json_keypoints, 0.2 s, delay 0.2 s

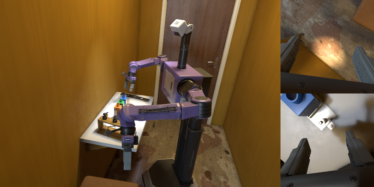R 377 -363 168, 21 15 -97, 55 -84 -1, 63. L 500 610 256, 6 46 -89, -7 -88 -46, 94. Base. Camera 581 1222 879, -18 -89 -43, -98 17 5
{"right": {"points": [351.7, -380.7, 284.2, 354.5, -327.9, 168.7, 399.8, -397.5, 167.9]}, "left": {"points": [493.0, 554.6, 362.4, 496.1, 559.6, 229.7, 504.4, 660.2, 282.6]}, "base": [0.0, 0.0, 0.000]}

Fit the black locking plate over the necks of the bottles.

{"right": {"points": [307.9, -455.5, 260.7, 325.7, -415.0, 141.7, 312.7, -496.9, 140.8]}, "left": {"points": [493.6, 554.7, 362.1, 496.7, 559.7, 229.4, 505.1, 660.3, 282.3]}, "base": [-0.1, 0.0, 0.000]}
